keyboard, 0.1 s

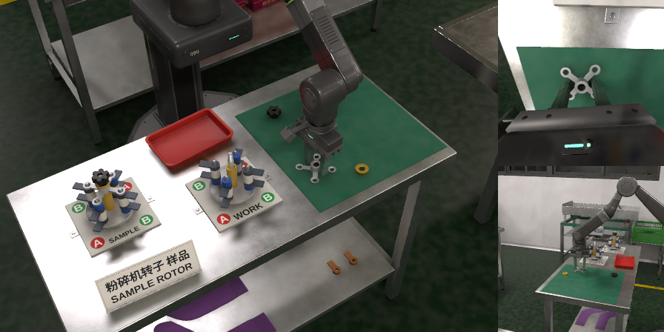R 125 1070 997, 0 100 0, -61 0 80, 41. Base. Camera 1802, -2 73 68, 100 3 0

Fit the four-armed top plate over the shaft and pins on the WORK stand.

> w1 x21
